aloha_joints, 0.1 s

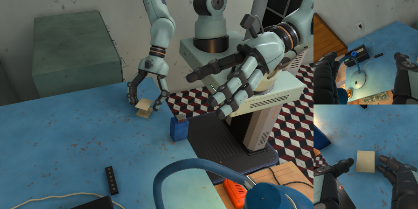R joints -6 45 33 133 64 -38 18, 477 111 41, 40 43 -81, 73 -68 0, 67, tips 0 -45 177, 15 45 178, -15 44 178. L joints -12 -40 -31 142 -41 13 63, 431 436 336, 88 1 -47, -16 -93 -32, 152, tips 0 92 177, 15 -91 178, -15 -91 178. Torso joints 392. Camera 675 816 676, -25 -71 -66, -95 33 0
[-0.214, -0.691, -0.534, 2.473, -0.718, 0.232, 1.095, 1.00, 0.000, 0.092, 0.177, 0.015, -0.091, 0.178, -0.015, -0.091, 0.178, -0.105, 0.794, 0.571, 2.320, 1.119, -0.659, 0.307, 0.44, 0.000, -0.045, 0.177, 0.015, 0.045, 0.178, -0.015, 0.044, 0.178, 0.392]

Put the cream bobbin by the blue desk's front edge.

[-0.214, -0.691, -0.534, 2.473, -0.718, 0.231, 1.095, 1.00, 0.000, 0.092, 0.177, 0.015, -0.091, 0.178, -0.015, -0.091, 0.178, -0.104, 0.817, 0.568, 2.309, 1.100, -0.672, 0.320, 0.42, 0.000, -0.044, 0.177, 0.015, 0.044, 0.178, -0.015, 0.043, 0.178, 0.392]
